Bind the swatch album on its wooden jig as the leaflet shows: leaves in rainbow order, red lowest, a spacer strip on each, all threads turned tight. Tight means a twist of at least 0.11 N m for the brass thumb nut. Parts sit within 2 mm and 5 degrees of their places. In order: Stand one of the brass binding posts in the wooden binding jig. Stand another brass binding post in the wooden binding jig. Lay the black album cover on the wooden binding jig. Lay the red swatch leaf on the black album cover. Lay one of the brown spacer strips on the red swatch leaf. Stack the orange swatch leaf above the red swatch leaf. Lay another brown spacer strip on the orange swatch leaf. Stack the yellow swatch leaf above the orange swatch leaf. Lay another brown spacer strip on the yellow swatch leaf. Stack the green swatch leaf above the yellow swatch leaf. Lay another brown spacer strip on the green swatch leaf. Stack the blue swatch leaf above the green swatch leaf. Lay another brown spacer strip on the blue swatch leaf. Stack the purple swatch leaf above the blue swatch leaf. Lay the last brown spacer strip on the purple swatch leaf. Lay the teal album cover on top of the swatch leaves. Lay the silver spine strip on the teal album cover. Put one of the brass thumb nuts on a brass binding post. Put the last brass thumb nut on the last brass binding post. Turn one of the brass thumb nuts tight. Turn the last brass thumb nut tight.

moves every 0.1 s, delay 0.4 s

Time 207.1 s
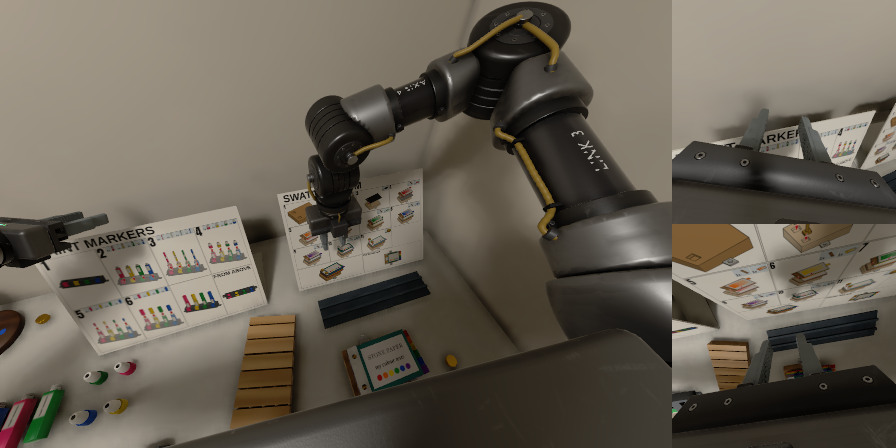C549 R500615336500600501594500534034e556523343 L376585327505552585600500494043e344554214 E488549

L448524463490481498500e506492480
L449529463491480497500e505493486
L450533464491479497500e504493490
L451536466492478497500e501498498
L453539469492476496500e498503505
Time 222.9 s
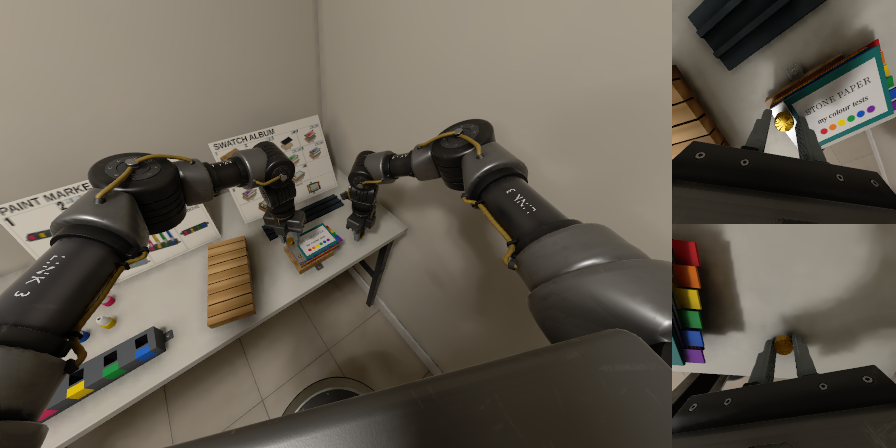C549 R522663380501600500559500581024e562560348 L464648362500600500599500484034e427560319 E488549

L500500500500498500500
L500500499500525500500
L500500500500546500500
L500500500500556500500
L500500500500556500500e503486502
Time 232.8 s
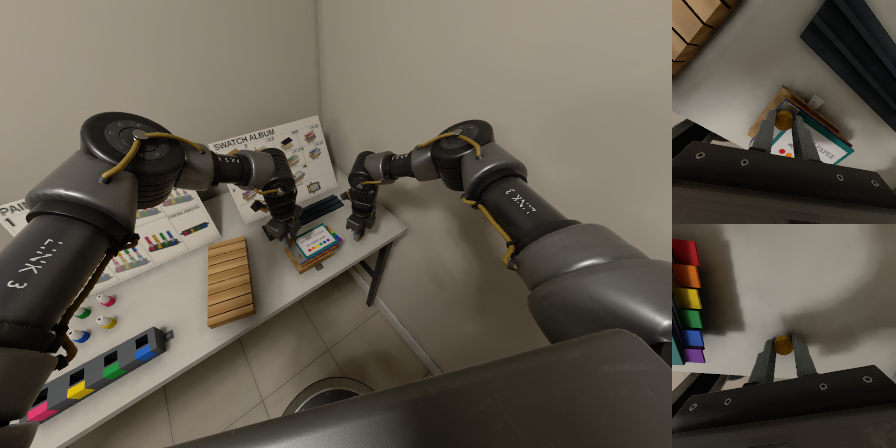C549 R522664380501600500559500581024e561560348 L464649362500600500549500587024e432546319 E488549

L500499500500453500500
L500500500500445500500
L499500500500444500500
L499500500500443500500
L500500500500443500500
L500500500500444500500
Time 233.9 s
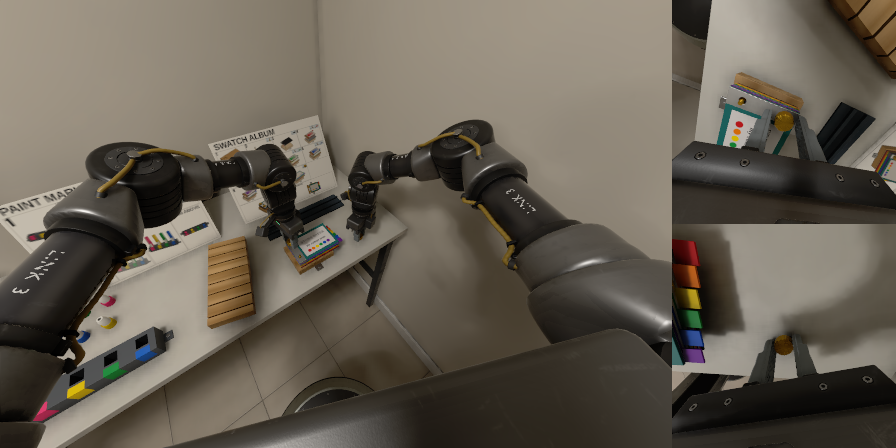C549 R522664380501600500559500581024e561560348 L464649362500600500421500561034e428557319 E488549

L500500500500443500500e500502501
L500500500500443500500e500500500
L500500500500444500500e501497501
L500500500500443500500
L501500500500443500500e501503501
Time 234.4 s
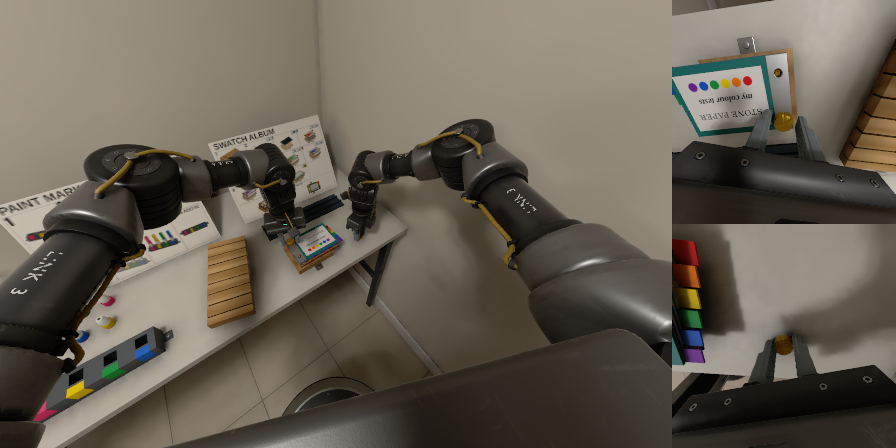C549 R522663380501600500559500581024e562560348 L464649362500600500407500463034e427557319 E488549

L500500500500443500500e501498500
L500499500500444500500e501495500
L500499499500443500500
L500500499500443500500e500500500
L499501500500444500500e501498500
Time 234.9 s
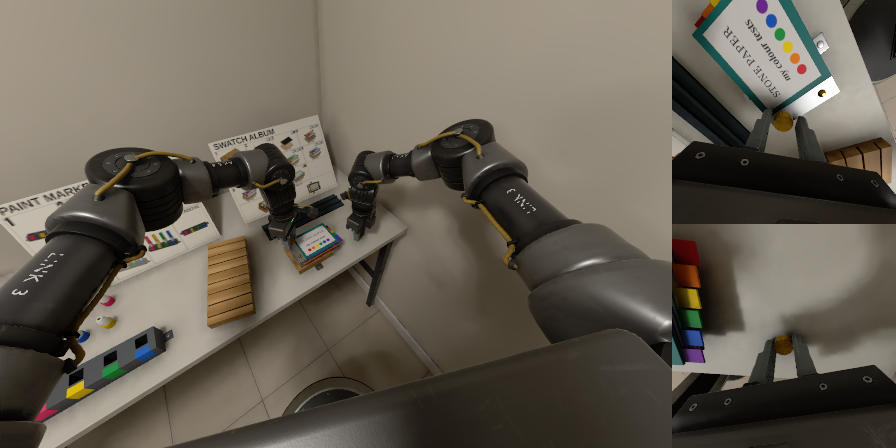C549 R522663380501600500559500581024e562560348 L464649362500600500487500401034e427557319 E488549

L500500500500444500500e501499500
L501500500500443500500e501501499
L500499500500443500500
L500499500500448499466
L499500500500469499500
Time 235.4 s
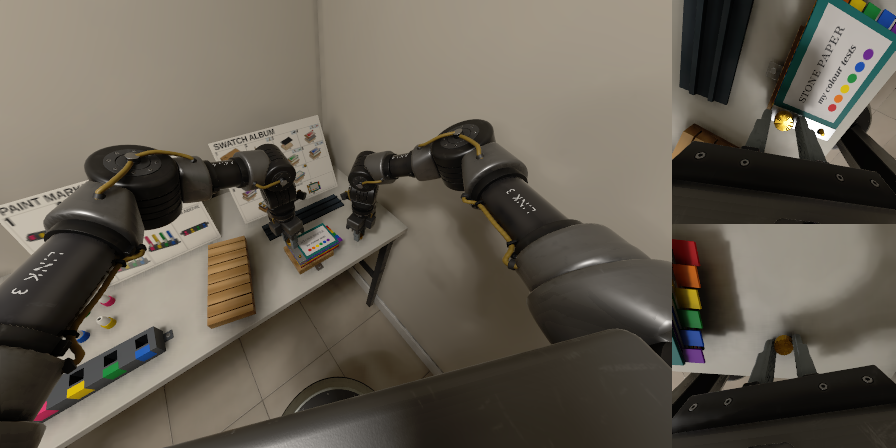C549 R522664380501600500559500581024e562560348 L464649362500600500579501439034e427557319 E488549

L499501499500496500500
L500500500500525501500e504491500
L500500500500546501500
L500500500500555500500
L500500500500557500500e504485501
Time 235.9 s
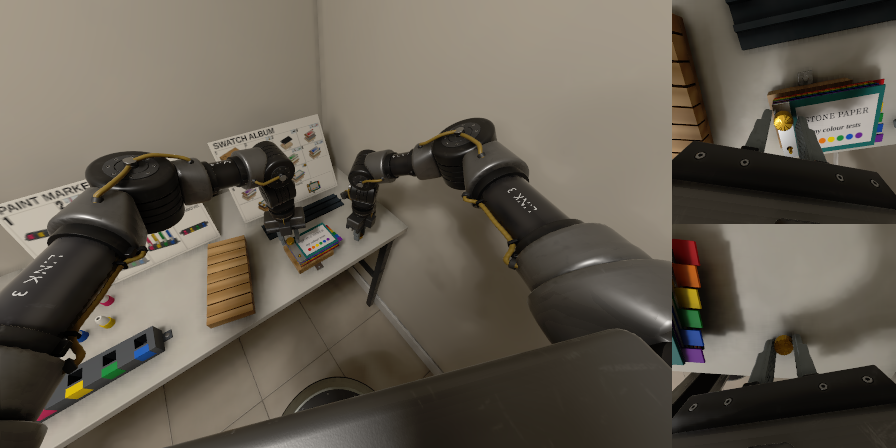C549 R522663380501600500559500581024e562559348 L464648362500600500597500523028e426559319 E488549

L500500500500557500500
L500500500500557501500
L500500500500557501500
L500500500500557500500
L500500500500557500500
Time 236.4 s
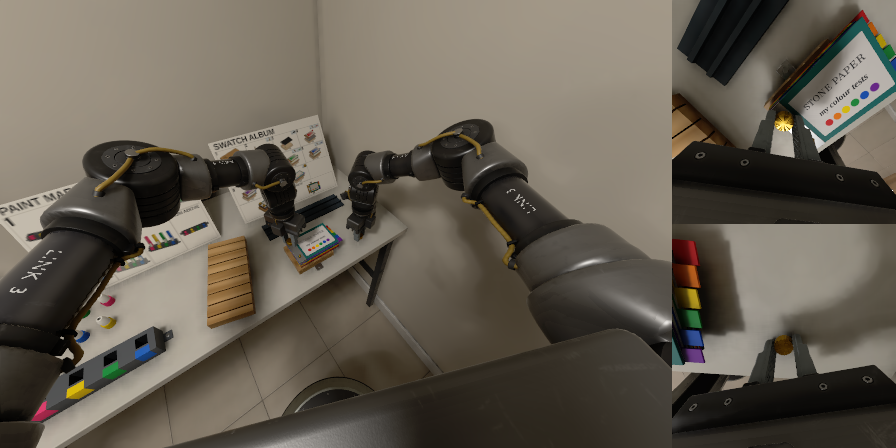C549 R522663380501600500559500581024e562560348 L464649362500600500587500450024e428554319 E488549

L500500500500556500500e502496500
L500500499500556500500e499500500
L500500500500556500500e500499500
L500500500500556500500e500501500
L500500500500557500500e500502500
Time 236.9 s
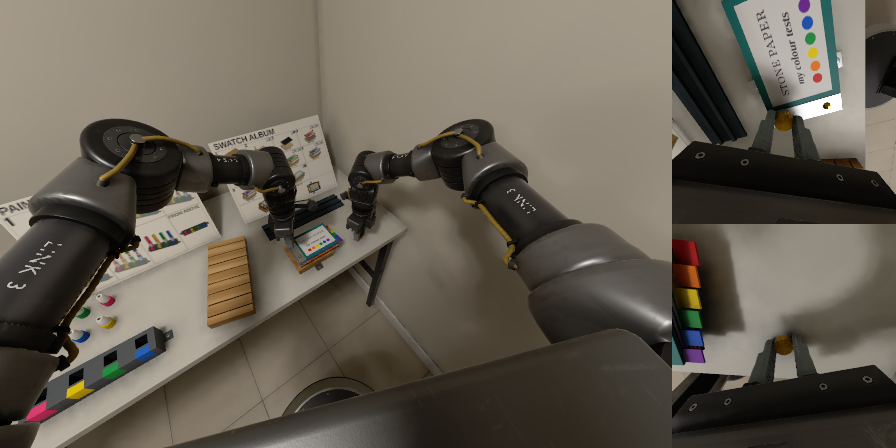C549 R522663380501600500559500581024e562560348 L464649362500600500499500400024e431548319 E488549

L500500500500557500500e500501500
L500500499500556500500e500499500
L500500499500557500500e499499500
L500500500500557500500e500500500
L500500500500556500500e499502500
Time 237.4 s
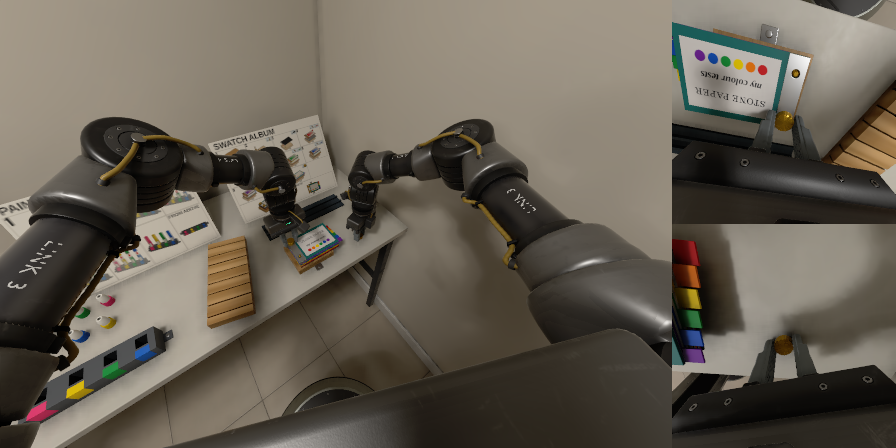C549 R522663380501600500559500581024e562560348 L464649362500600500413500451024e431548319 E488549

L500500500500557500500e499502500
L500500499500557500500e499499500
L500500499499557500500e502498500
L500500500499557500500e503499500
L500500500499557500500e501501500
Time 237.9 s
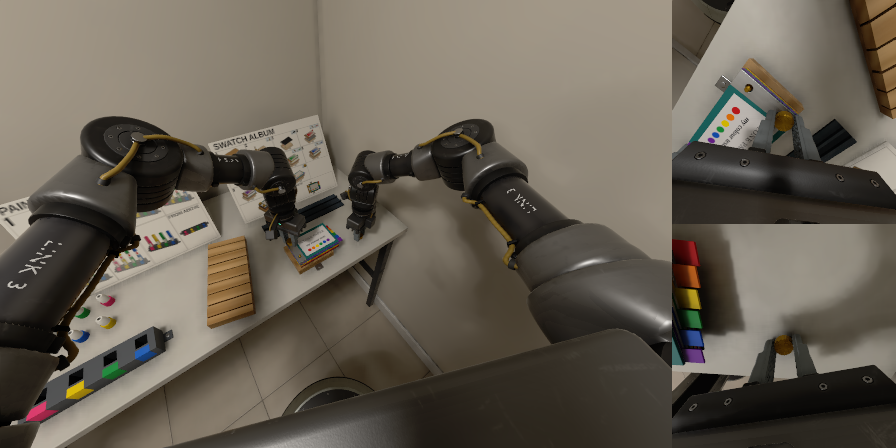C549 R522663380501600500559500581024e562560348 L464649362500600500413500550024e431548319 E488549

L500500499500557500500e498501500
L500500499500553500500
L500500499500534500500
hold
hold
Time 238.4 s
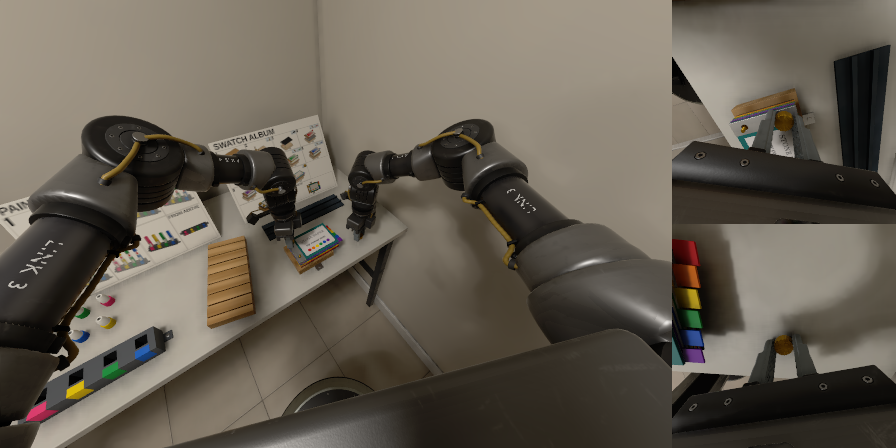C549 R522663380501600500559500581024e562560348 L464649362500600500500500600024e431547319 E488549

L500500500499500500500
hold
hold
hold
hold
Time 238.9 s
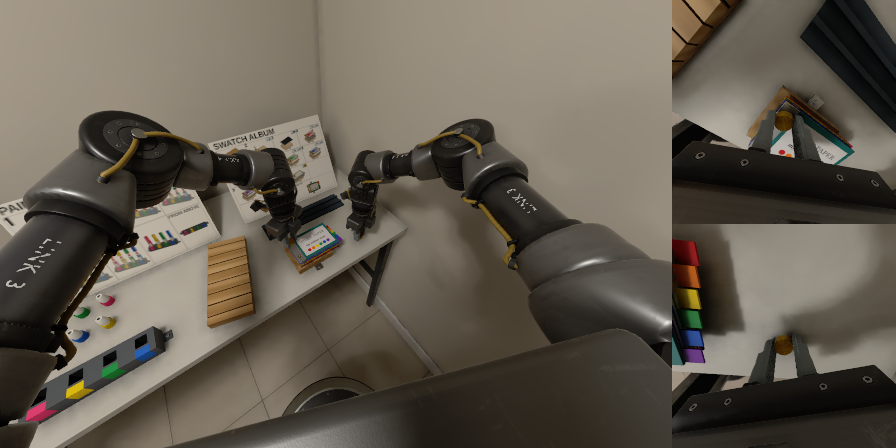C549 R522663380501600500559500581024e562560348 L464649362500600501549500587024e432546319 E488549

L500500499500497500510
L500500499500491500500
L500500500500473500500
L500500500500455500500
L500500500500445500500
L499500500500443500500
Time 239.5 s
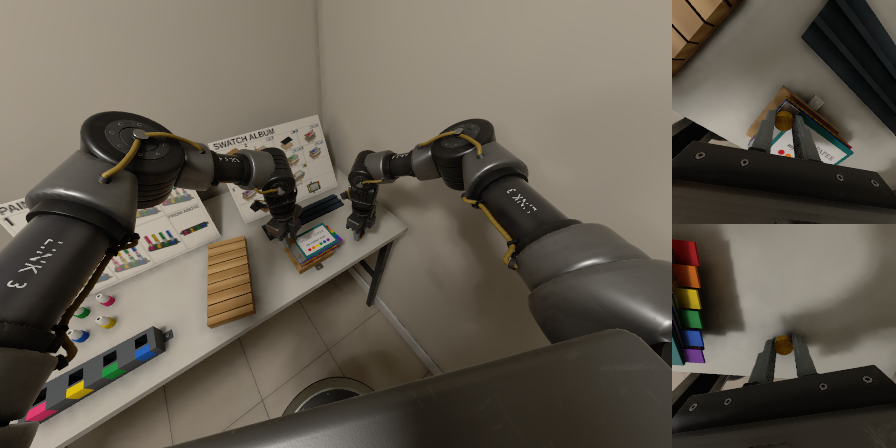C549 R522663380501600500559500581024e562560348 L464649362500600500546500589024e432546319 E488549

L499500500500443500500
L500500500500444500500
L500500500501443500500
L500500499500443500500e497509500
L500500500500444500500e501501501
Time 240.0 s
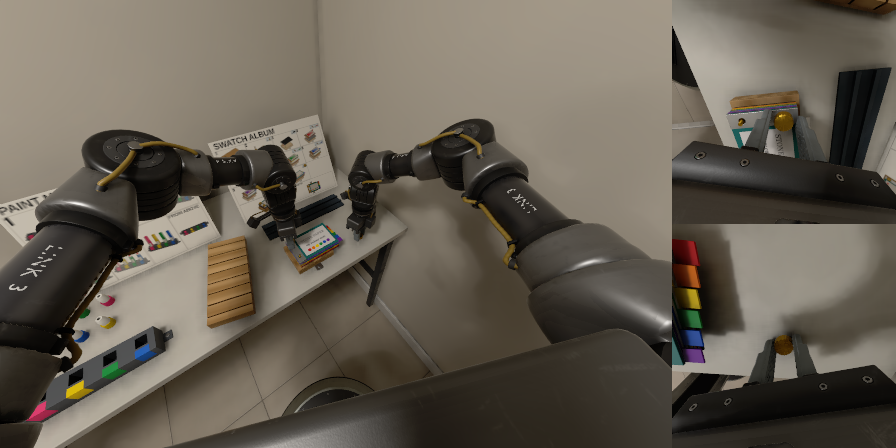C549 R522663380501600500559500581024e562560348 L464649362500600500462500593034e429552319 E488549

L501500500500444500500e501498499
L501500499500443500500e500499500
L500500500500444500500e500500500
L499500500500444500500e500500501
L500500500500443500500e500501500
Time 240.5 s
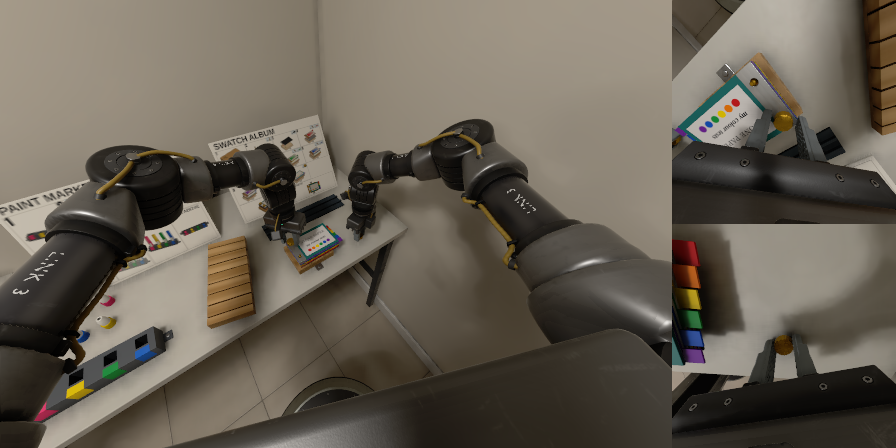C549 R522663380501600500559500581024e562560348 L464649362500600500401500513034e427557319 E488549

L500499500500443500500e500501501
L500500500500444500500e500500500
L500500500500443500500e500501500
L500500500500443500500e501500501
L500500499500443500500e501497501
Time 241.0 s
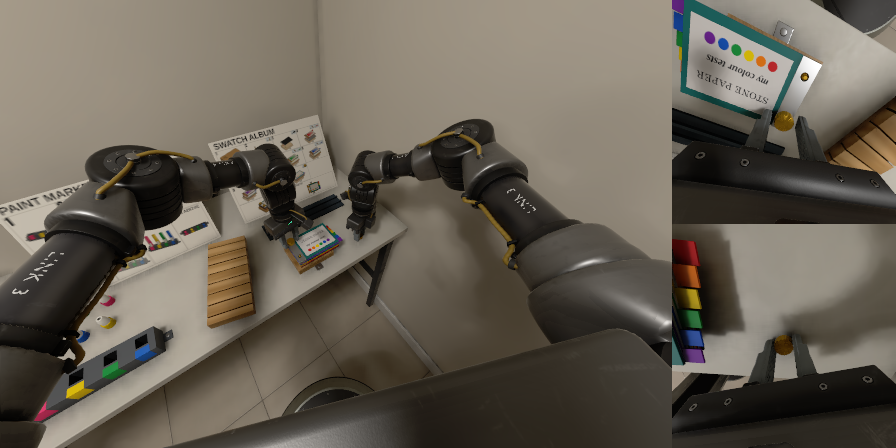C549 R522663380501600500559500581024e562560348 L464649362500600500439500421034e427557319 E488549

L500499499500444500500
L500499500500443500500e500501500
L500501500500443500500e502497500
L500500500500443500500e501498500
L500499500500443500500e500502500
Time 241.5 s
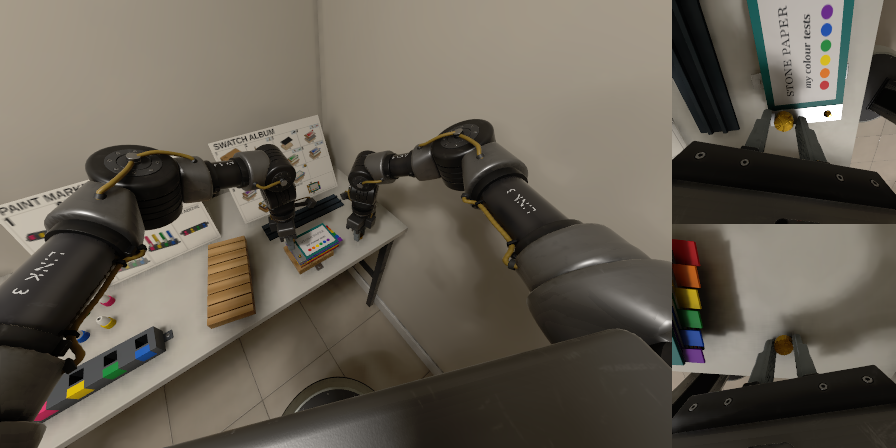C549 R522664380501600500559500581024e562560348 L464649362500600500537500407034e427557319 E488549

L500500500500443500500
L500500500500447500466
L500500499500469500500
L500500500500496500500
L500500500500525500500e501492500
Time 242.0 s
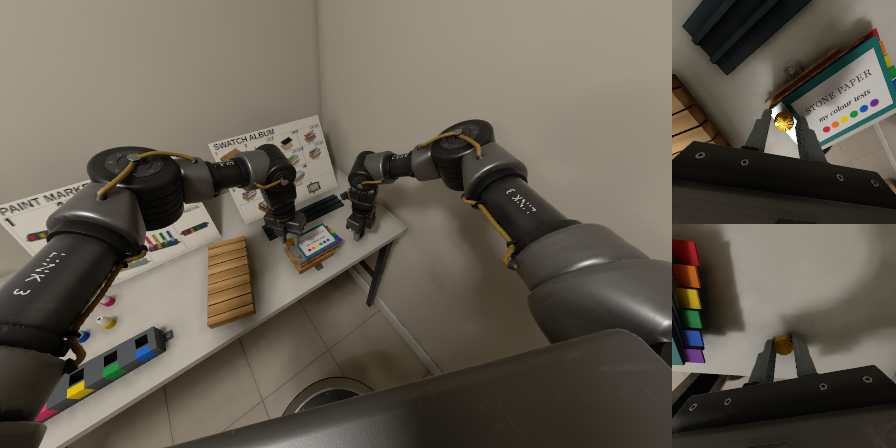C549 R522664380501600500559500581024e561560348 L464649362499600500599501486034e427557319 E488549

L500500499500546500500
L500500499500556500500
L500500499499557500500
L500500499499556500500e506485501
L500500499500556500500
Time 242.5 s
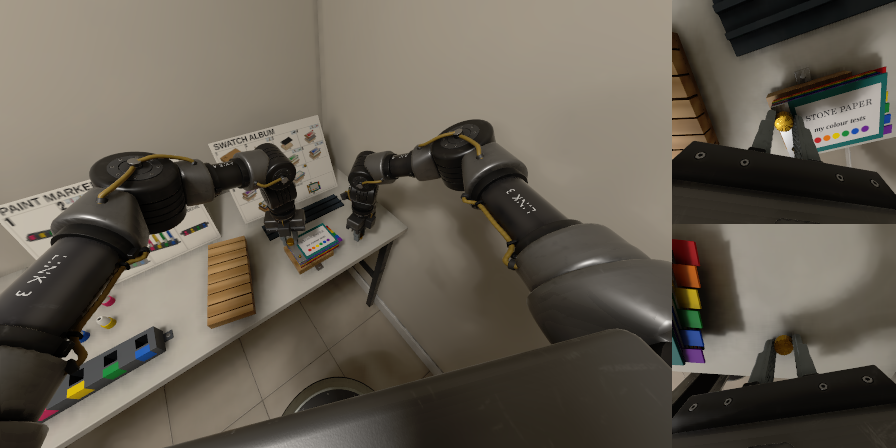C549 R522663380501600500559500581024e562560348 L464649362500600500600500499024e427559319 E488549

L500500499500557500500
L500500500500557500500
L500500500500557501500
L500500500500557501500e505494500
L500500500500557500500e500498500
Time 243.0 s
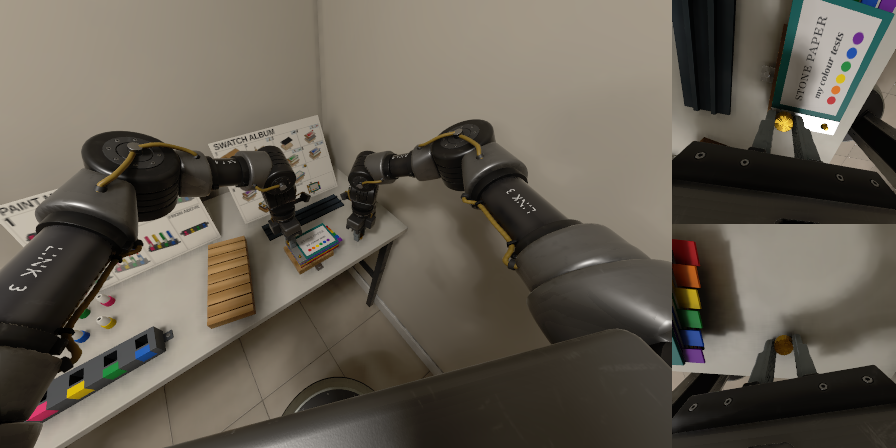C549 R522664380501600500559500581024e562560348 L464649362500600500549500413024e429552319 E488549

L500500500500556500500e499500500
L500500500500557500500e500501500
L500500500500557500500e500501500
L500500500500556500500e499501500
L500500500500556500500e500500500
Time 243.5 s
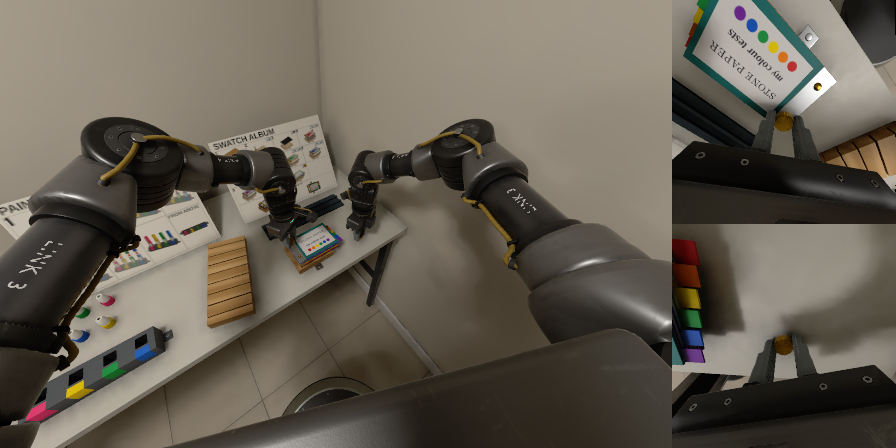C549 R522663380501600500559500581024e562560348 L464649362500600500449500414024e431548319 E488549

L500500500500557500500e500499500
L500500500500557500500e500499500
L500500500500557500500e499502500
L500500500500557500500e499502500
L500501500500556500500e501499500
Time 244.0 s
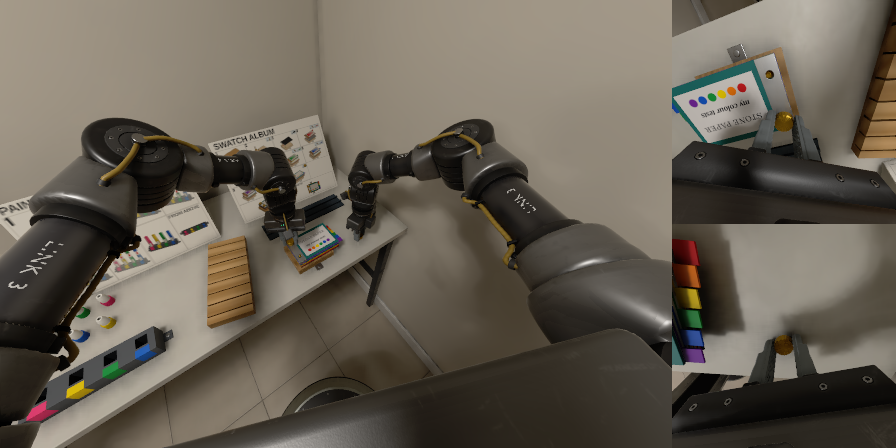C549 R522663380501600500559500581024e562560348 L464649362500600500400500500024e431548319 E488549

L500501500500556500500e501498500
L500501500500557500500e500500500
L500501500500558500500e499502500
L500501500499557500500e502501500
L500501499499552500500e502500500
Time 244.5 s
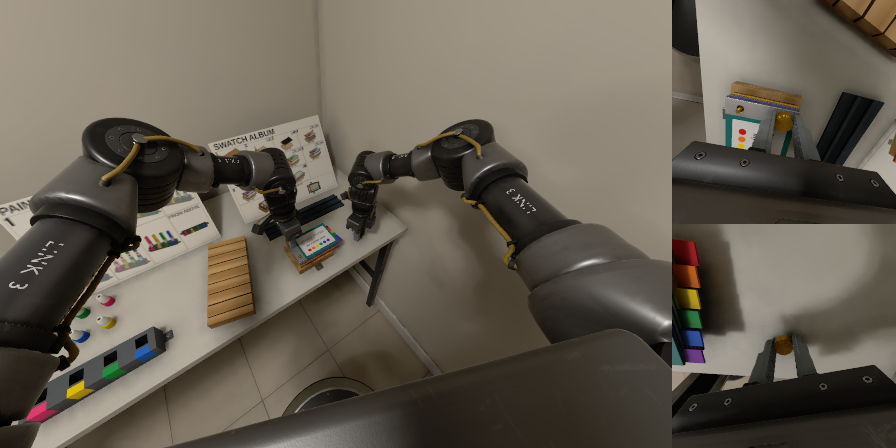C549 R522663380501600500559500581024e562560348 L464649362500600500450500587024e431548319 E488549

L500501499500534500500
hold
hold
hold
L500501500500497500510
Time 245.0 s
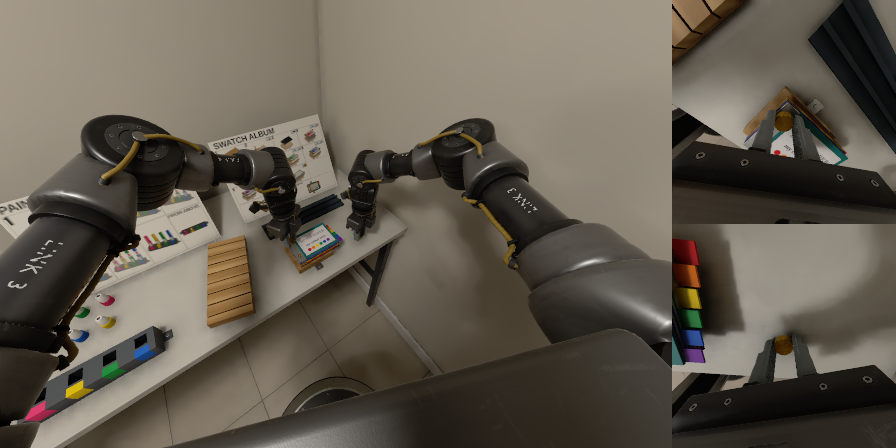C549 R522663380501600500559500581024e562560348 L464649362500600500545500589024e431547319 E488549

L500501500500491500500
L500500500500473500500
L500499500500455500500
L500500500500446500500
L500500500500444500500
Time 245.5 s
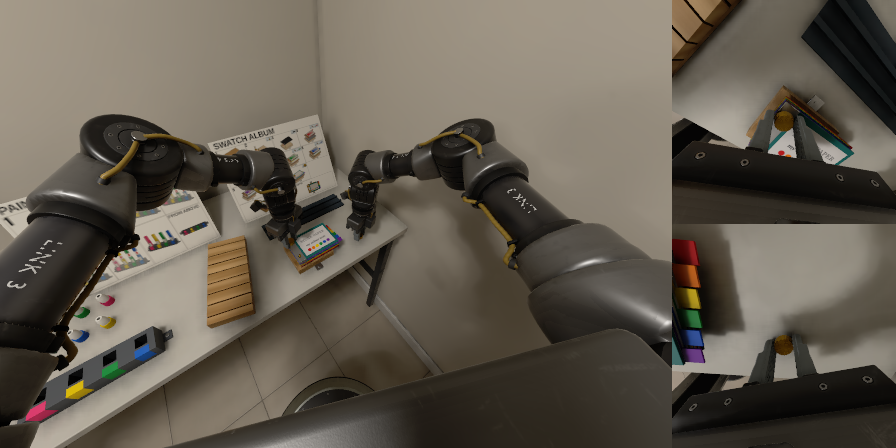C549 R522663380501600500559500581024e562560348 L464649362500600500547500589034e431547319 E488549

L500500500500444500500
L500500499500445500500
L500500499500445500500e497509499
L500500500500444500500
L500500500500444500500e500502500
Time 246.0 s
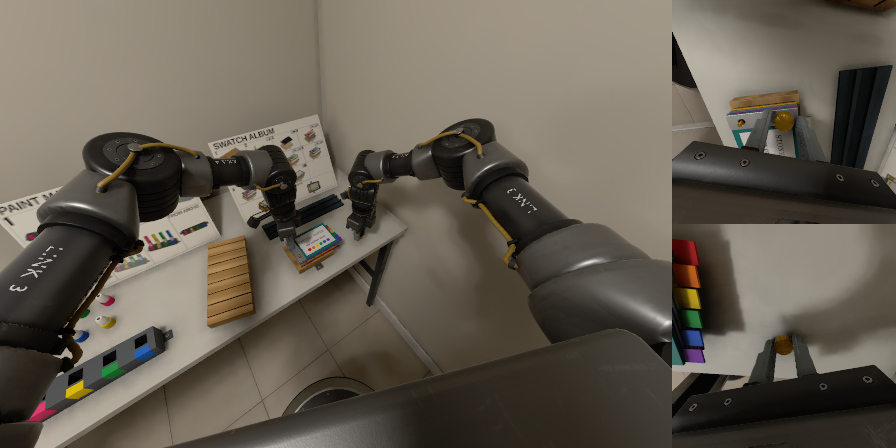C549 R522663380501600500559500581024e562560348 L464649362500600500463500593034e429553319 E488549

L500500500500444500500e500498499
L500500500500445500500e499500499
L500500499500444500500e499500500
L500500500500444500500e500498499
L500499500500444500500e500499500
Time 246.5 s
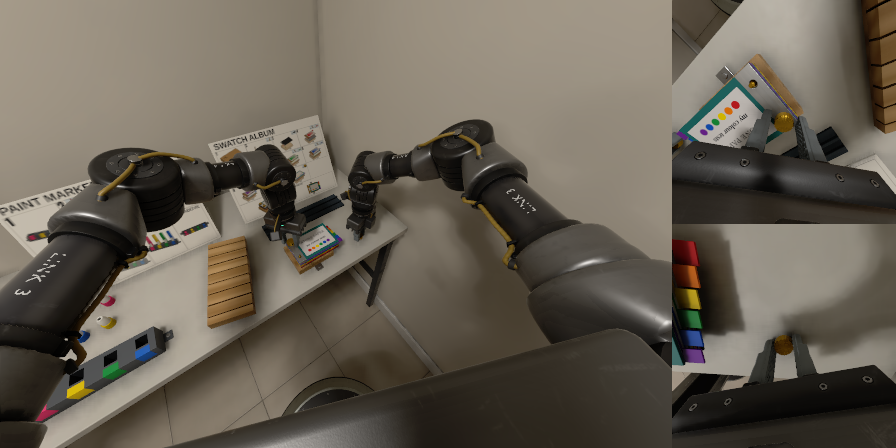C549 R522664380501600500559500581024e562560348 L464650362500600500401500517034e427558319 E488549

L500500500500444500500e500500500
L500500500500444500500e500500500
L500500500500444500500e501499501
L500500500500444500500e501499501
L500500500500444500500e500501500
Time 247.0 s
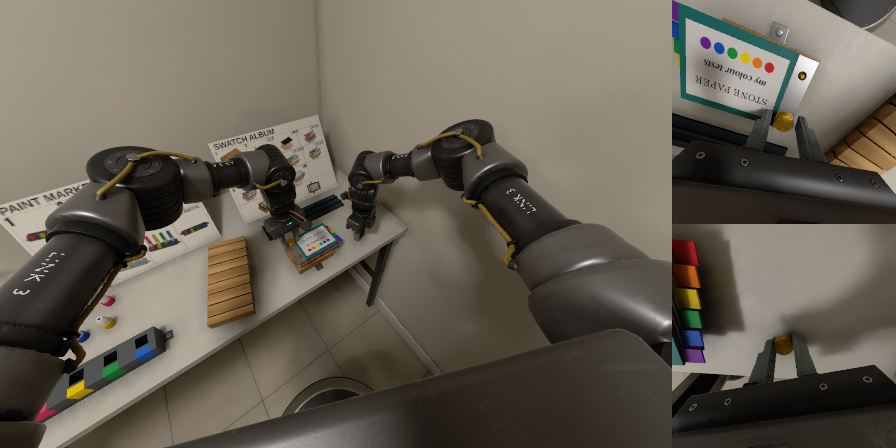C549 R522664380501600500559500581024e562560348 L464650362500600500434500425034e427557319 E488549

L500499500500445500500e500500500
L500500499500444500500e500499500
L500500499500445500500e500499500
L500500500500445500500e501502501
L500500500500445500500e500502499
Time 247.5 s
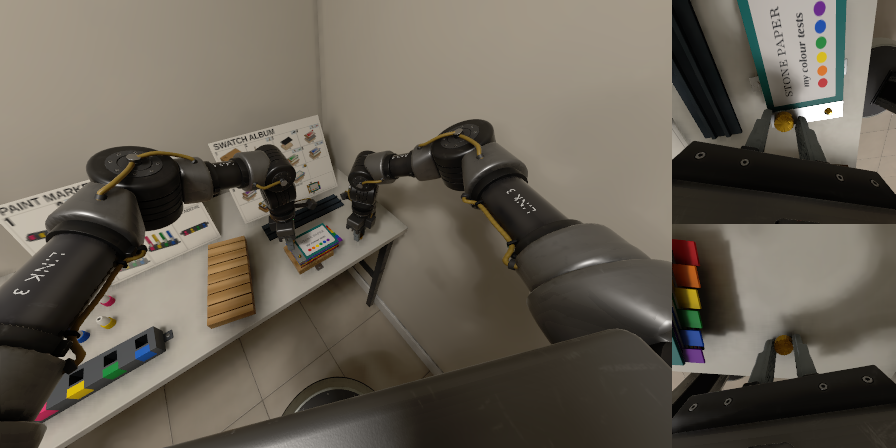C549 R522663380501600500559500581024e562560348 L464650362500600500531500405034e427557319 E488549

L500500500500444500500
L500499500500448500494
L500500499500470500500
L500500500500497500500
L500500500500525500500e501492500
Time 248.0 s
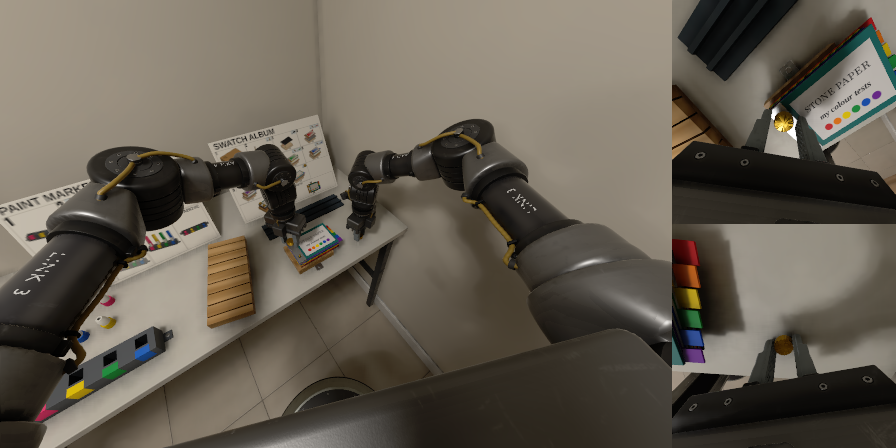C549 R522663380501600500559500581024e562560348 L464649362500600500597501477034e427557319 E488549

L500500500500545500500
L500500500500554500500
L500500500500555500494
L500499500500556500500e504484501
L500499500500555500494
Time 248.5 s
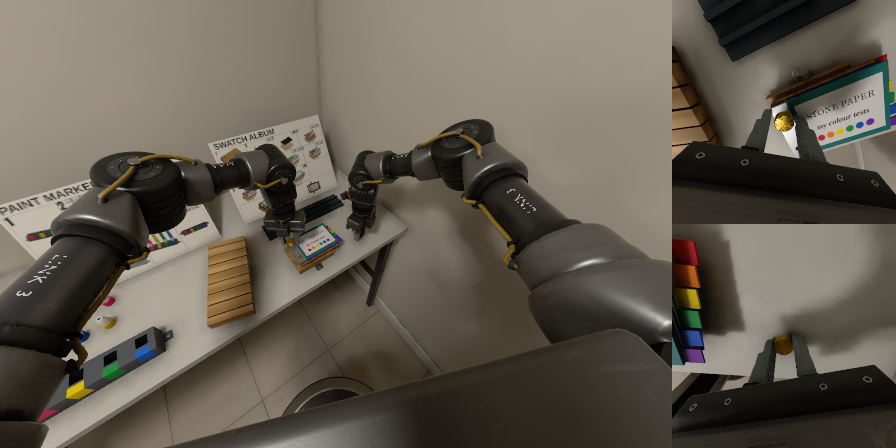C549 R522663380501600500559500581024e562560348 L464650362499600500599501489033e427559319 E488549

L500499500500556500500
L500499500500556500494
L500499500500556500500
L500499500500556500500e503494500
L500499499500555500500e501497500
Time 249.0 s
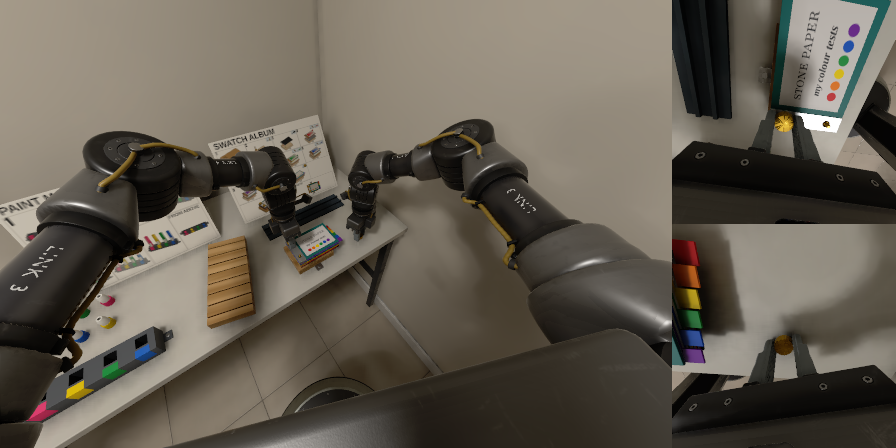C549 R522663380501600500559500581024e562560348 L464650362500600500543500410024e429552319 E488549

L500499499500555500500e500498500
L500499499500556500500e500499500
L500499499500555500500e499501500
L500499500500555500500e499501500
L500499500500555500500e500500500
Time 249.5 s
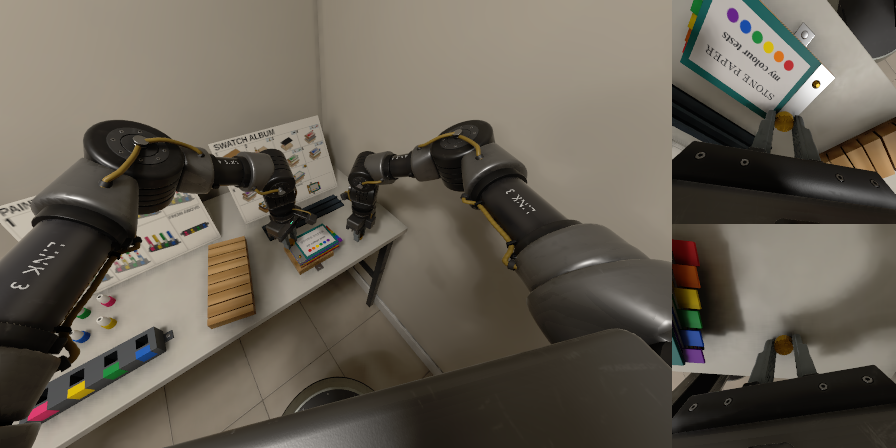C549 R522664380501600500559500581024e561561347 L464651362500600500444500417024e431549319 E488549

L500499500500556500500e501499500
L500499500500556500500e500500500
L500499500500556500500e500500500
L500499499500555500500e500498500
L500499499500556500500e500498500
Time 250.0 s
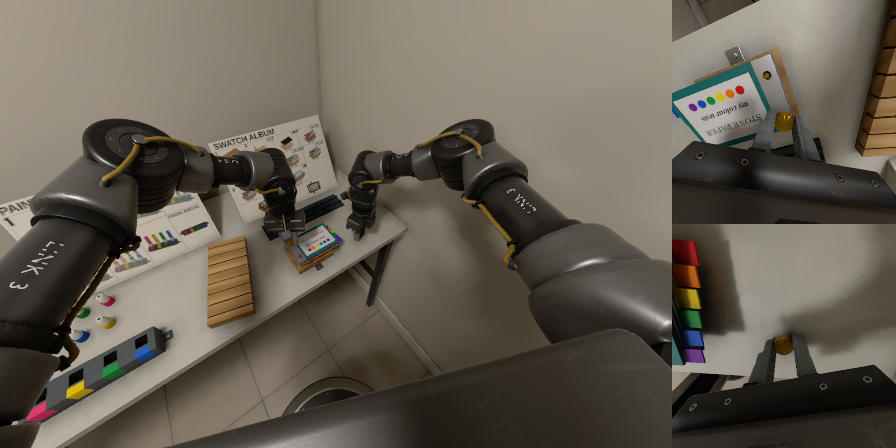C549 R522663380501600500559500581024e562560348 L464650362500600500400500504024e431548319 E488549

L500499499500556500500e499499500
L500499500500557500500e499501500
L501499500500556500500e499502500
L501499500499556500500
L500500499499553500500
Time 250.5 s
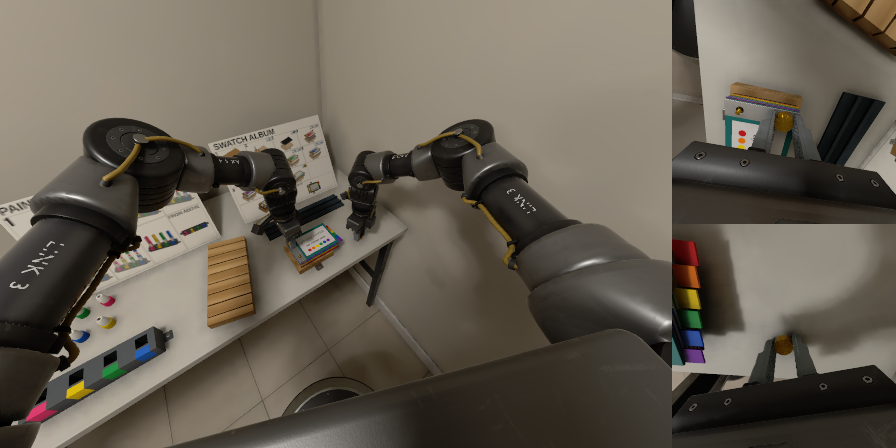C549 R522663380501600500559500581024e562560348 L464650362500600500451500587025e431548319 E488549

L500500499500534500500
L500500499500513500504
hold
hold
hold
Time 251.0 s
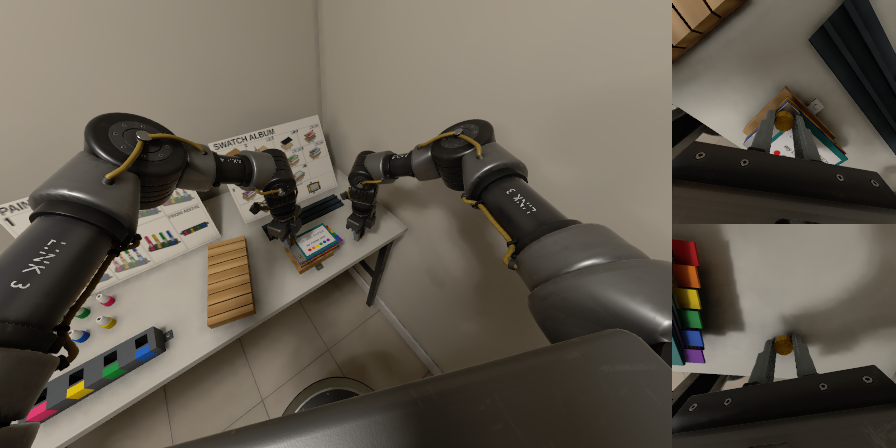C549 R522663380501600500559500581024e562560348 L464650362499600500544500590025e433546319 E488549

hold
L499500500500507500500
L500500500500513500500
L500500500500510500500
hold
L500500500500500500504
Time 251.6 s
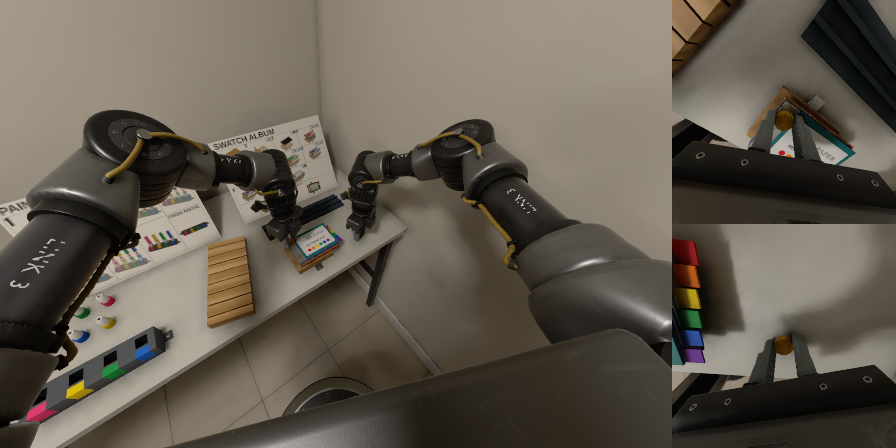C549 R522663380501600500559500581024e562560348 L464650362500600500550500587025e433545319 E488549

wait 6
L500500500500500500510
hold
hold
hold
L500499500500488500500
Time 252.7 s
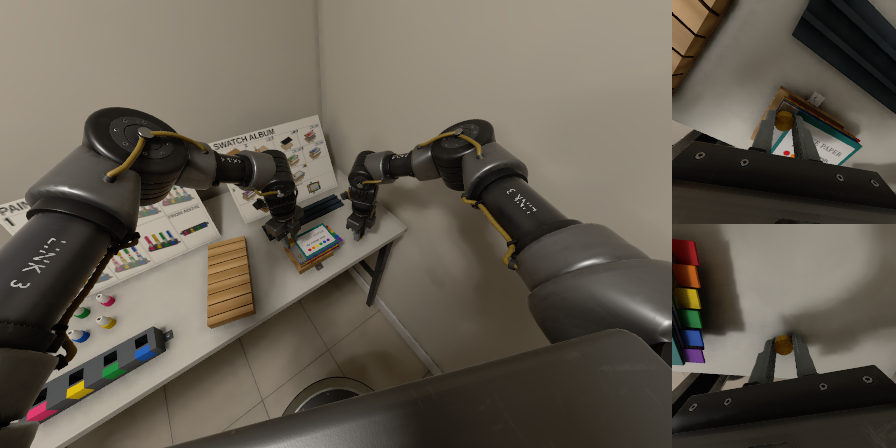C549 R522663380501600500559500581024e562560348 L464650362500600500559500581024e433545319 E488549

L500499500500466500500
L500500500500449499500
L499500499500444500500
L500500499500443500500
L500500500500443500500
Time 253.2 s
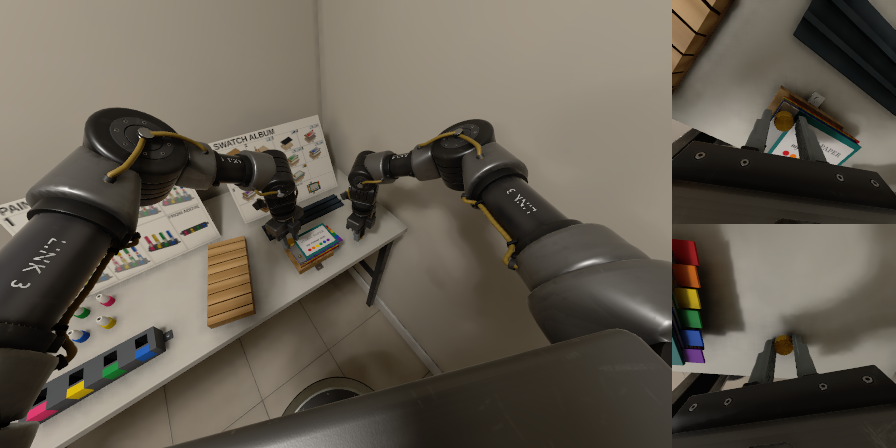C549 R522663380501600500559500581024e562560348 L464650362499600500554500584034e433545319 E488549

L500500500500456500500
L500500500500478500500
L500500500
hold
L500500499500501500494
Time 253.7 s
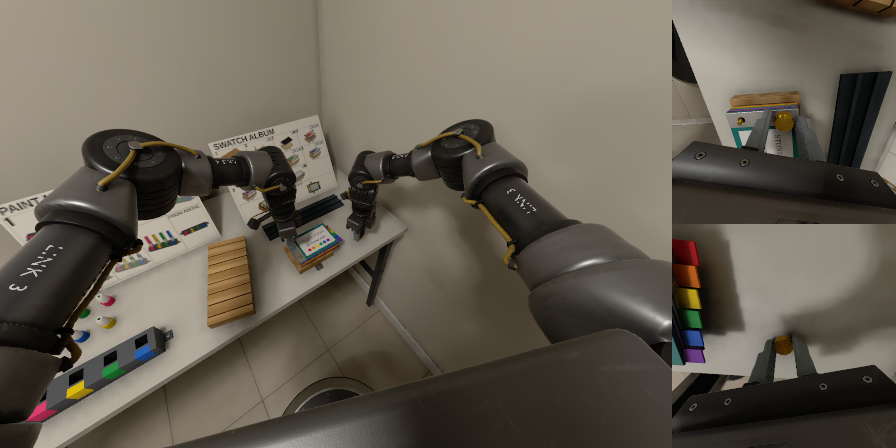C549 R522663380501600500559500581024e562560348 L464649362500600500458500591034e429552319 E488549

hold
hold
L500500500500500500494
hold
L500500500500500500494
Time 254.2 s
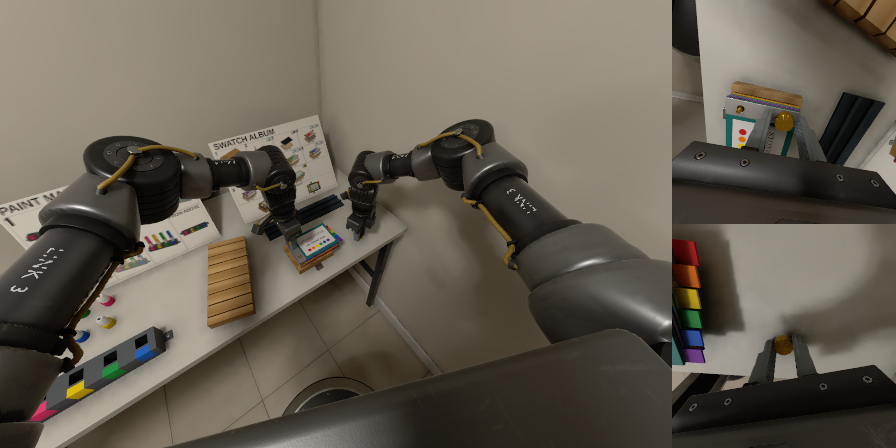C549 R522663380501600500559500581024e562560348 L464649362500600500442500581034e428554319 E488549

hold
L500500500500500500494
L500500500500512500500
L500500500500534500500
L501500500501551500500
L501500500500556500500
L500500499500558500500
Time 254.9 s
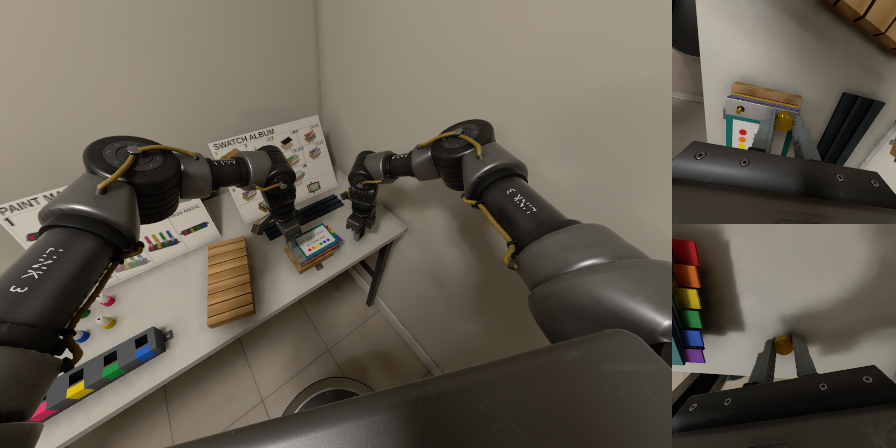C549 R522663380501600500559500581024e562560348 L464649362500600500442500581025e428554319 E488549

L500499500500558500500
L500499500500545500500
L500499500500522500500
L499499500500506500500
hold
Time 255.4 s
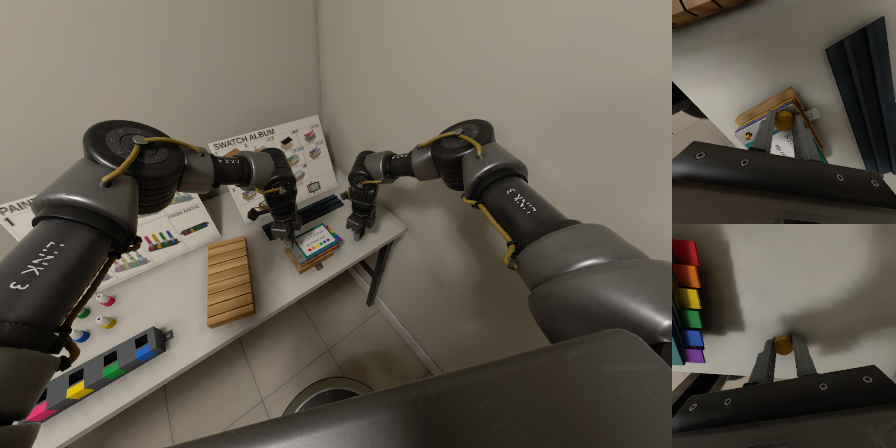C549 R522663380501600500559500581024e562560348 L464650362500600500522500597024e431548319 E488549

hold
hold
hold
hold
hold
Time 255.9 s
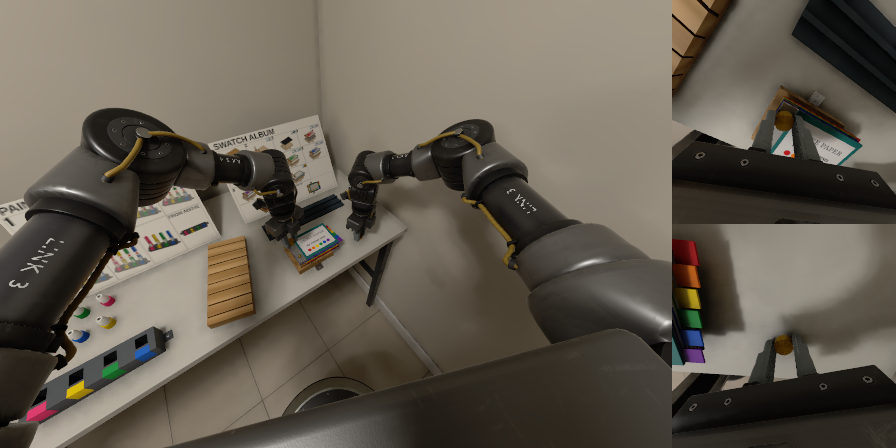C549 R522663380501600500559500581024e562560348 L464650362500600500559500581024e433545319 E488549

hold
L500499500500507500500
L500499500500512500500
L500499500500510501500
hold
L500499499
hold
L500499499500500500500
L500499499500495500500
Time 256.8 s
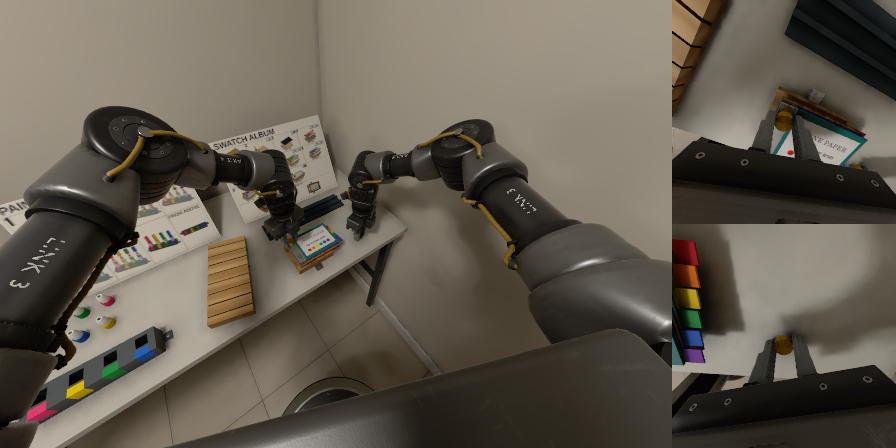C549 R522663380501600500559500581024e562560348 L464649362500600500567500574024e434544319 E488549

L501499499500491500512
L501499499500493499500
hold
L500499500
hold
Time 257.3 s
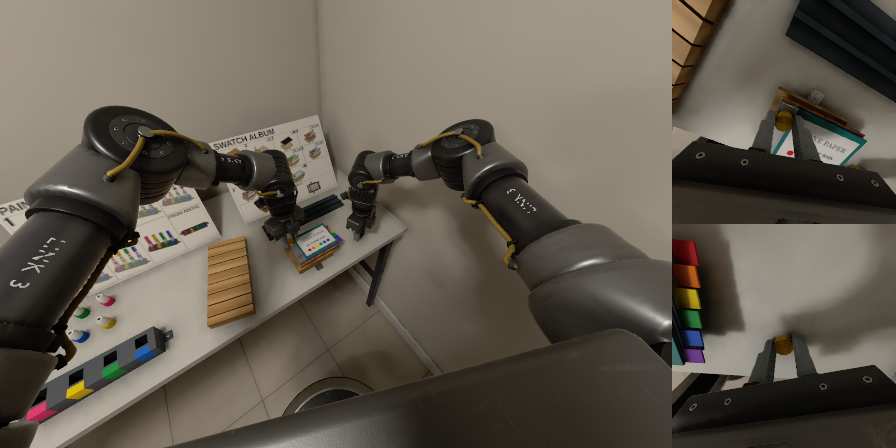C549 R522663380501600500559500581024e562560348 L464649362499600500564500577024e434544319 E488549

hold
hold
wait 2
L500501499
hold
hold
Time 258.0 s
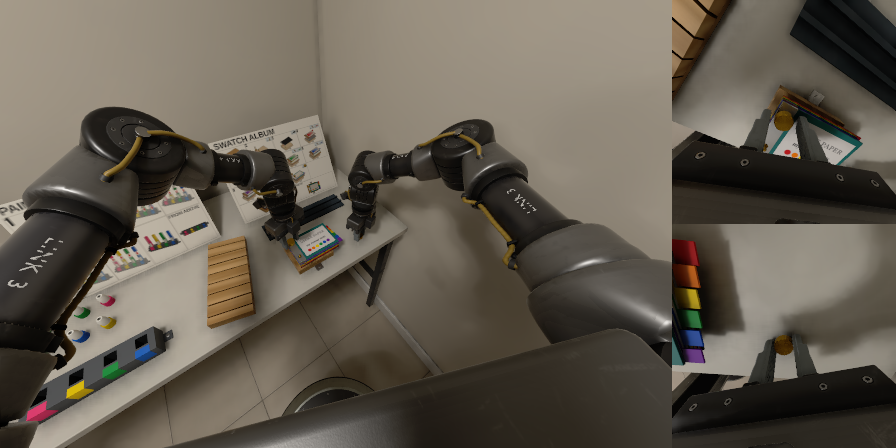C549 R522663380501600500559500581024e562560348 L464649362500600500561500579036e433545319 E488549

hold
R500489500 L499491500500499500500
R499477500 L494483501499498499500
R497463500500499500500 L479484502497495496500
R492457498499496499500 L463491503495491493500
R476456497498486497500 L449494505493488489500
R459462493497475495500 L444495506492487487500
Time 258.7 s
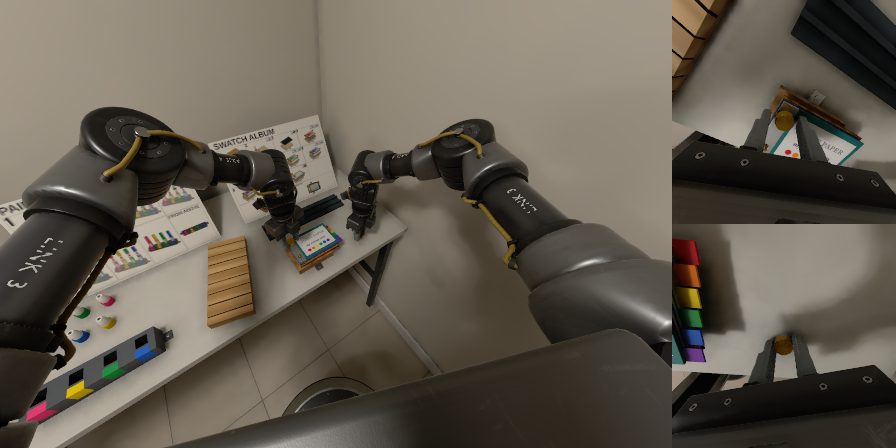C549 R522662380501600500559500581024e562559348 L464648361500600500561500580036e432544319 E488549

R453472487498467495500 L442493506493486486500
R456480482499463497500 L444490505493485485500
R463489477500463500500 L452487503494486486500
R467494475500464502500 L461486502496488488500
R469500472499463503500 L472488502498491491500
